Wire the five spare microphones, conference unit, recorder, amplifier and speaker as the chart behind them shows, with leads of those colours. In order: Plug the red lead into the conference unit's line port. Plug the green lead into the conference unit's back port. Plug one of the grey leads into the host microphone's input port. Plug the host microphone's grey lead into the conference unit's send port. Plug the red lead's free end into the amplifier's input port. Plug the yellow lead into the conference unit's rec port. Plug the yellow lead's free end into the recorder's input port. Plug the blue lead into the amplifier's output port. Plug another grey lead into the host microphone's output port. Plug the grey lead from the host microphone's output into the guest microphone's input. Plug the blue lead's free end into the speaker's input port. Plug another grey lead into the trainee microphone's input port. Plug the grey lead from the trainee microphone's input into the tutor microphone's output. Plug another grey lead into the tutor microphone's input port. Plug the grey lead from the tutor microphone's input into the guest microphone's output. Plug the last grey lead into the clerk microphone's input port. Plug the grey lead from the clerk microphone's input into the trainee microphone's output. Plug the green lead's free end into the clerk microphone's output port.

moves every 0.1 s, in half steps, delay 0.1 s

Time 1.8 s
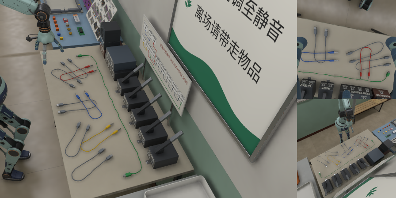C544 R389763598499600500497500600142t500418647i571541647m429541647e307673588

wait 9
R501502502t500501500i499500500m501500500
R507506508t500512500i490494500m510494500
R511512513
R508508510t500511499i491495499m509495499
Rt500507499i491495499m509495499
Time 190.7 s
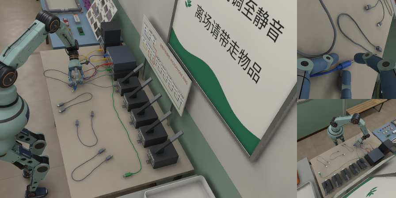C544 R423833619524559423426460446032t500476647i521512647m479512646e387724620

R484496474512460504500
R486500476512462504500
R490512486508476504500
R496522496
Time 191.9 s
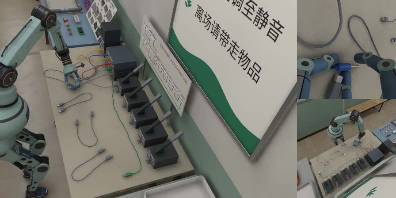C544 R424837614542567438447463424031t500478646i521512647m480512646e386717616

R522500496
R514498498t500497502
R504484498m499499500
R498472502498502500500t500497501
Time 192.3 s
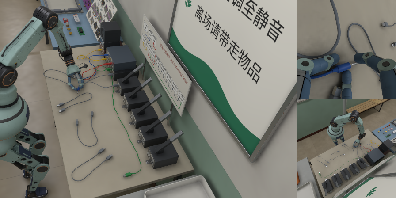C544 R428837613542567438447463424032t500476647i521512647m479512647e387716614

R498474510496520498500t500500499
R502486516494540498500t500501499
R504496520492550498500
R504500520490552498500
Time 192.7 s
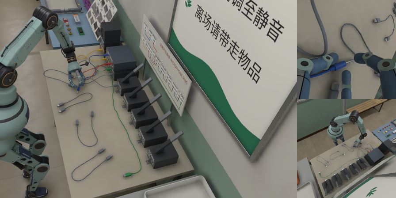C544 R427832615529564429433461437032t500476647i521512647m479512647e389721616

R504502518490552498500
R504504516492546498500
R504504510494528498500
R502504504498510500500
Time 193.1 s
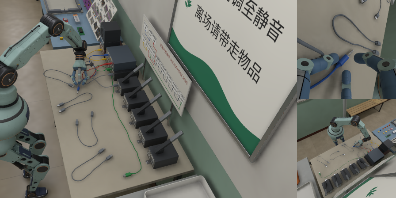C544 R427832619503559419415460467032t500476647i521512647m479512647e395732619

hold
hold
R500500486498514500500
R500500474496530500500
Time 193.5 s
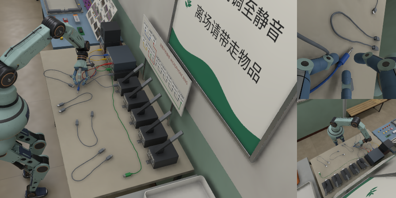C544 R427832619501558419414459470032t500476647i521512647m479512647e396733618

R502500468496536500500
R502500470496534502500
R500502468496536502500
R500504470496532502500
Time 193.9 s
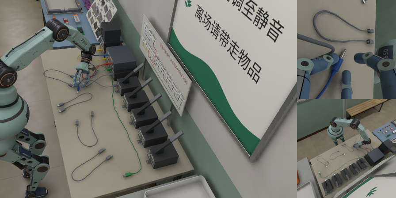C544 R426832612479556420409458494032t500476647i521512647m479512647e403736613

R500512482496520500500
R500522494498508500500
R500522500
R500516500
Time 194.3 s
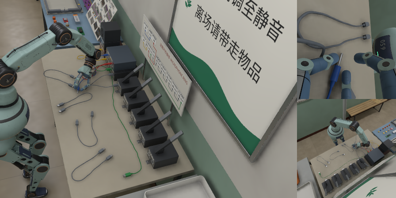C544 R426836609469554422410458507032t500476647i521512647m479512647e406740612

hold
R502504500
R510502500
R522502500
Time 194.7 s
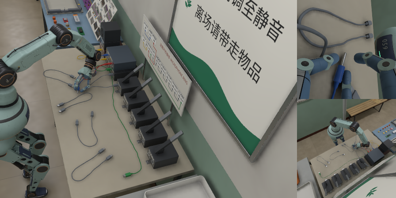C544 R426837609469554422410458507031t500477646i521512647m480512647e406741612

R526502500
R526502500
R520500500t500497501
R512498500
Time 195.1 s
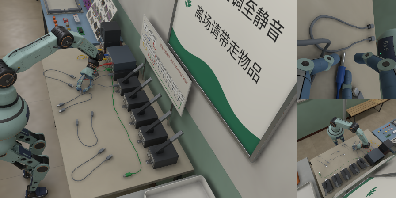C544 R431837609469554422410458507031t500478646i521512647m480513647e408743612

R502484500
R496472502500496500500
R494474514502480500500
R494484528504462498500t500501500
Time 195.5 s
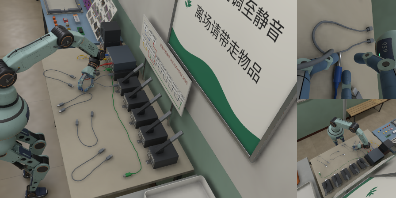C544 R432833610471554421409458504032t500475647i521512647m479512647e406739612

R492492534504454498500
R492496534504452500500
R494500532504454500500
R494504530504456498500
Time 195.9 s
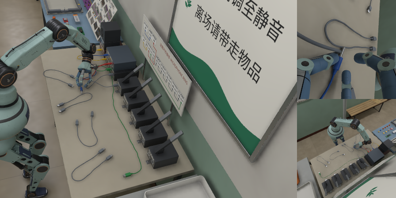C544 R431832616499557418413459472032t500476647i521512647m479512647e397733618

R494504518502474498500
R498500506502490500500
hold
hold
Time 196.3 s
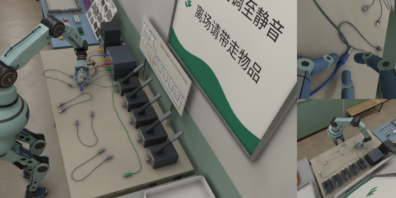C544 R431832620513559420419460457032t500476647i521512647m479512647e394731619

R498486506498496500500
R492468516498488500500
R474456524498474498500
R456454528498462498500
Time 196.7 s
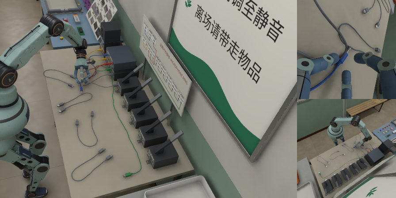C544 R430828622518558421422459452032t500476647i521512647m479512647e389726619

R444470522496454498500
R438492512496448498500
R436506506496444498500
R438514504498446498500
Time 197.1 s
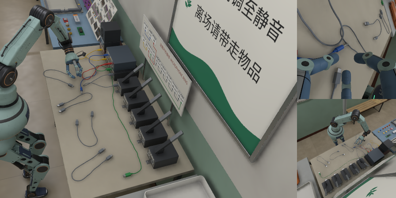C544 R419823626547556432444459428032t500476647i521512647m479512647e375716621

R440530502498454500500
R448540500498468500500
R466540498498480500500
R486530498500492500500
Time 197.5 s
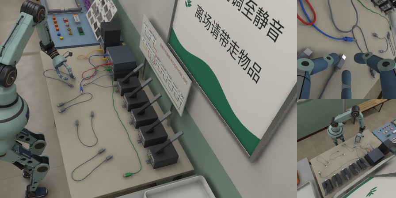C544 R408829627566554448468458415032t500476647i521512647m479512647e367716625

R496516498
R500504500
hold
hold
R506504488500494500500
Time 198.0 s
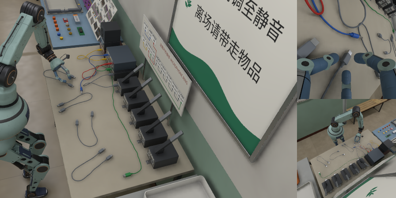C544 R407832627567554450470458414032t500476647i521512647m479512647e367717625

R512508474500486500500
R514510468500484500500
R512510472500488500500
R510516482500492500500
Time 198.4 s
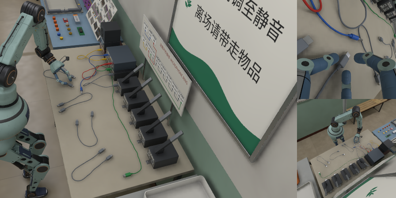C544 R409834621572554456478458412032t500476647i521512647m479512647e368716624

R508522490t500506500i494497500m506497500
R506518496t500512500i489494500m511494500
R502512500t500508500i494496500m507497500
Rt500506498i491495496m508495496
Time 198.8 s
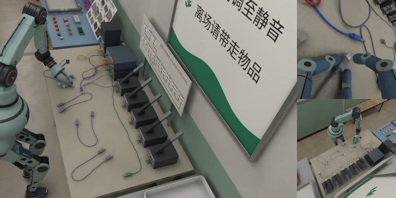C544 R411837620573554458480458412017t500484647i515509647m486509647e370719625

R500506500t500509494i487492491m514489490
Rt500512493i483490489m518486487
Ri488493492m516486489
Rt500512494m516485489
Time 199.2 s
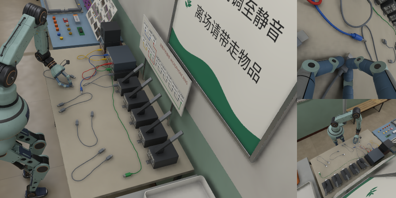C544 R411838620573554458480458411008t500487645i506504642m489511646e370720626

Ri491495495
Rm516484489
hold
R500500500
R500486500
R502464500
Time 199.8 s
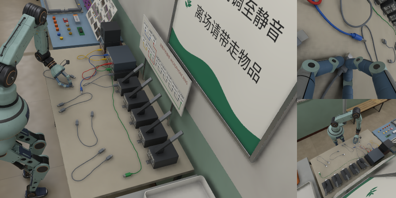C544 R411838620573554458480458412007t500486645i505503642m488510646e370719626

R506436496500496500500t500508496i497500498m510487492
R514414492500490498500m510486492
R524408488500484498500
R536408484500478498500t500509496i498500499
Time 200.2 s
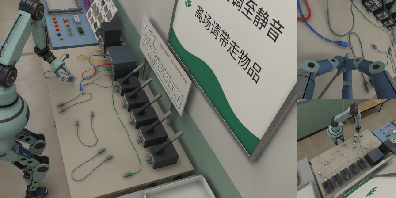C544 R414820619576554463486458410007t500485646i504503641m488509646e368704614

R554422478498474496500m510487492
R568442474498474496500t500510495m511486491
R582464472500472496500t500512494i496498498m513485490
R592484470500470494500t500510495i498499499m511486491
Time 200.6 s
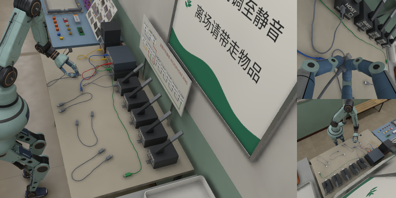C544 R428807614582553479504458409007t500485646i504503641m487508646e372692597

R596502470500468494500t500512494i497498498m512485490
R596512472500466496500t500513493i495498497m514484489
R594518472500468496500t500514493i494497497m515483488
R592524470500468496500i495497497
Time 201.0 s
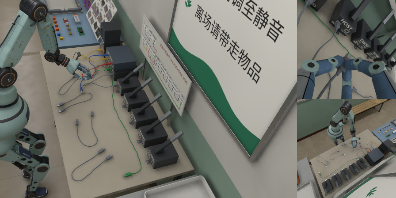C544 R449809608586550499524458412007t500485646i503502641m487508646e384693589

R590532472500470498500
R588542476502470498500
R578560486502472498500
R568572494502476498500
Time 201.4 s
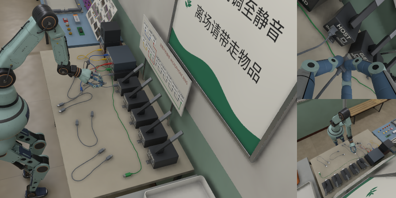C544 R467818604585549518542458419006t500485646i503502641m487508646e400701582

R562570506502482498500
R558558512502488498500t499514493i497498498m515483488
R544538512
R528522510500498500500
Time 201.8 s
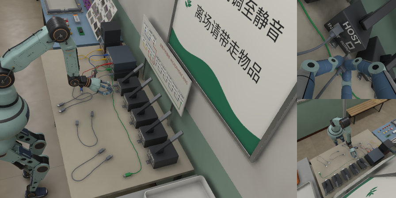C544 R479830606584548527548458423006t500485646i503502641m487508646e412714582

R514510506500498500500t499512494i500499500m512484490
Rt499510496i503501502m510486492
Rm511486492
Rt499512494
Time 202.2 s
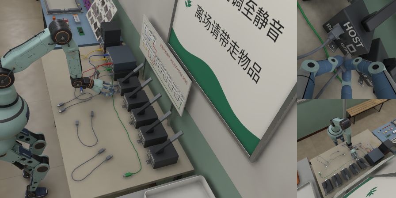C544 R481831607583548527549458424008t500484646i505503642m487508646e413715582

Rt499510495i499500499m510490493
R502500502t500508496i501500500m508492495
R510498508496496504500
R520496512494492508500
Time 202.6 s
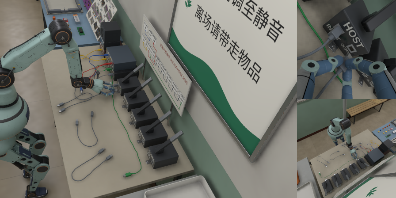C544 R482831607583549528550458425008t500485646i505503642m488509646e413715581

R520496510496494506500
R516500506
R514504502
R512506500
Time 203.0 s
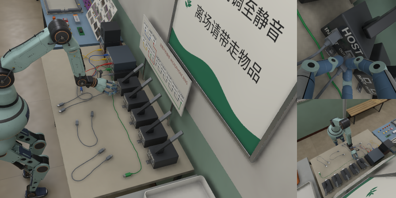C544 R486831609580552529554458427009t500485646i506503642m488509646e413715580

R512502502
R510498504
Rt500508496i499500499m508490494
Rt500510495i497499498m509489493
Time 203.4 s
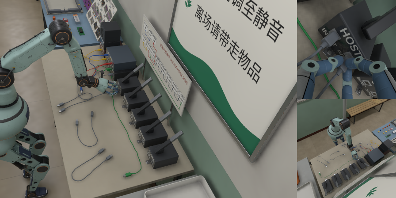C544 R487831609580552529554458427009t500485646i506503642m487509646e413715580

Rt499511495i495498497m511488492
Rt499512494i495497497m512486491
R504500502t499515492i492495495m516483488
R508500502t499523486i483490487m525479479
R510500504t499525485i482490485m527478477
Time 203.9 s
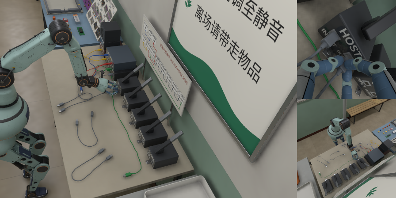C544 R487831609580552529554458427006t500485646i503502641m487508646e413715580

R514502506t499525485
R516504506t499524485
R520504508
R522504508
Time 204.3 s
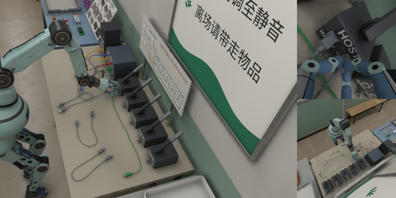C544 R489831610580552529554458427005t500486646i502501640m487507645e414716581

hold
Ri483490486m530483477
hold
hold
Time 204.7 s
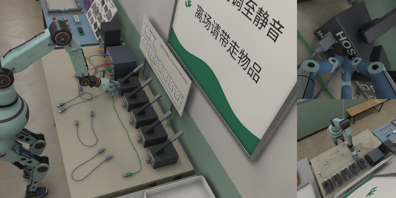C544 R490831610580552529554458427005t500486645i502501640m487507645e414716581

R502500502t500512494i491495494m516490491
R490496496t500499500i500499500m500499500
R476486492t500498500i502501500m498500500
R458474488500498500500t500496500i504502500m496501500
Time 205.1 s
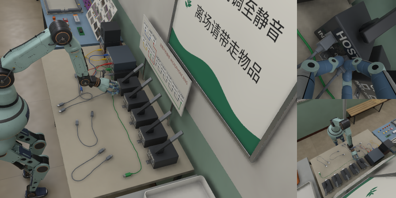C544 R489831610580552529554458427006t500485646i502501640m487509646e414715580

R430466482500486500500t500493500i511507503m494502499
R408466482500472500500i513508505
R394472483498460502500i513507505m496502500
R388480487498450502500t500498501i510505504
